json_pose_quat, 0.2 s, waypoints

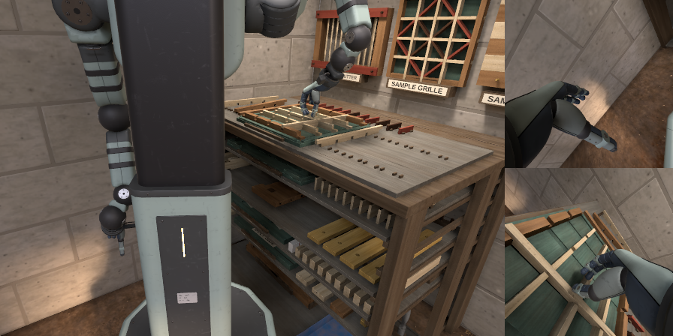R 281 -381 903, -1 0 -100, 85 53 -1, 19, tips 15 24 105, 20 55 105, 6 55 105, -8 34 55. L 156 256 490, 7 4 -100, -90 -42 -7, 81, tips 13 10 103, 18 -89 104, 3 -89 105, -11 -90 102. Base. Camera -739 -89 1150, 91 -9 -40, -9 -100 3
{"right": {"position": [0.281, -0.381, 0.903], "rotation": [0.002, -0.487, -0.873, 0.002], "gripper": 0.019, "thumb": [0.015, 0.024, 0.105], "index": [0.020, 0.055, 0.105], "middle": [0.006, 0.055, 0.105], "ring": [-0.008, 0.034, 0.055]}, "left": {"position": [0.156, 0.256, 0.490], "rotation": [0.033, -0.842, 0.538, -0.018], "gripper": 0.081, "thumb": [0.013, 0.010, 0.103], "index": [0.018, -0.089, 0.104], "middle": [0.003, -0.089, 0.105], "ring": [-0.011, -0.090, 0.102]}, "base": [0.000, 0.000, 0.000]}

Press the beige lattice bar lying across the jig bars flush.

{"right": {"position": [0.271, -0.368, 0.913], "rotation": [-0.001, -0.433, -0.901, -0.001], "gripper": 0.020, "thumb": [0.013, 0.023, 0.104]}, "left": {"position": [0.155, 0.257, 0.491], "rotation": [0.032, -0.842, 0.538, -0.019]}, "base": [0.000, 0.000, -0.001]}
